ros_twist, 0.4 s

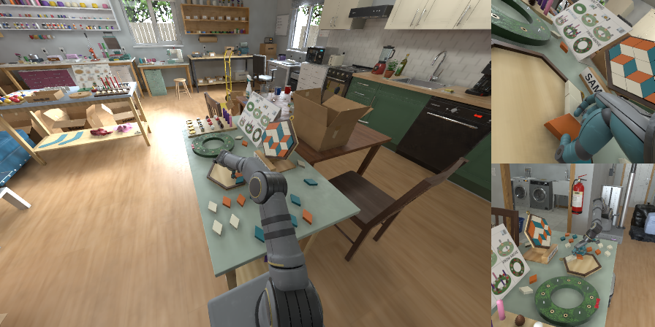R 659 -82 826, 4 2 -100, 49 -87 0, 23, tips 14 14 91, 14 62 92, 5 37 55. Base. Camera 28 135 1449, 72 -30 -63, -38 -93 1

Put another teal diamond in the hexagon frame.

twist: {linear: {x: -0.026, y: -0.041, z: 0.049}, angular: {x: 0.00, y: 0.00, z: -0.11}}
gripper: {position: 0.028}
thumb: {thumb_x: -0.001, thumb_y: -0.004, thumb_z: 0.000}
index: {index_x: -0.003, index_y: 0.006, index_z: 0.000}
middle: {middle_x: 0.000, middle_y: 0.000, middle_z: 0.006}
cmd_vel: {linear: {x: 0.000, y: 0.000}, angular: {z: 0.000}}
